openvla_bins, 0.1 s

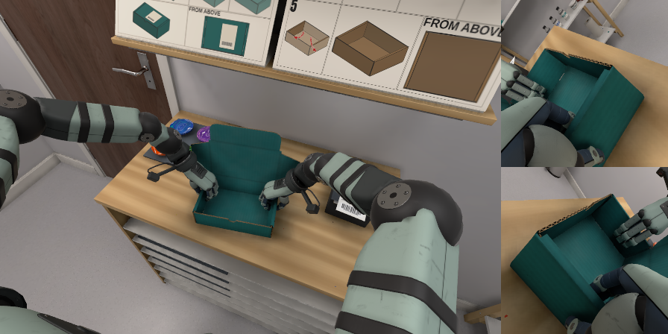R 70 118 720, 5 67 74, -98 -11 17, 12, tips 13 31 101, 17 55 104, 4 56 104, -11 56 102. L -138 87 738, -6 65 76, -92 -33 21, 3, tips 12 -32 104, 17 -49 105, 3 -47 104, -11 -44 102. Base. Camera 645, 2 -66 -75

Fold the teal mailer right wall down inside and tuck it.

129 128 127 131 117 138 0 128 128 128 128 127 127 128 127 128 128 127 127 128 128 128 128 128 128 0 128 128 128 128 128 128 128 128 128 128 128 128 128 128 128
